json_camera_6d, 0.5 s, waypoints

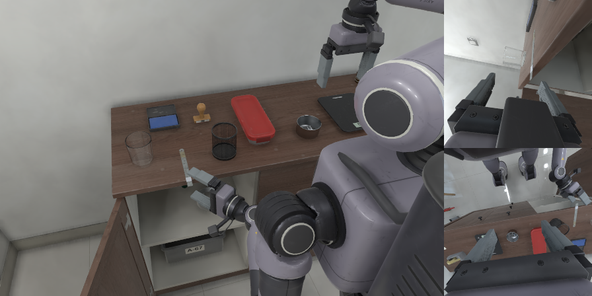R 281 -163 767, 0 74 68, -97 17 -18, 94. L -79 107 960, -81 -39 43, 2 72 69, 94. Camera 1556, 0 -74 -68
{"right": {"position": [0.281, -0.163, 0.767], "rotation": [0.248, 0.655, -0.714, -0.969, 0.167, -0.184], "gripper": 0.094}, "left": {"position": [-0.079, 0.107, 0.960], "rotation": [0.584, -0.565, 0.582, 0.015, 0.725, 0.689], "gripper": 0.094}}

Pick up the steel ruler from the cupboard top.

{"right": {"position": [0.281, -0.163, 0.767], "rotation": [0.248, 0.655, -0.713, -0.969, 0.167, -0.184], "gripper": 0.094}, "left": {"position": [-0.082, 0.113, 0.976], "rotation": [0.586, -0.562, 0.584, 0.013, 0.726, 0.687], "gripper": 0.054}}
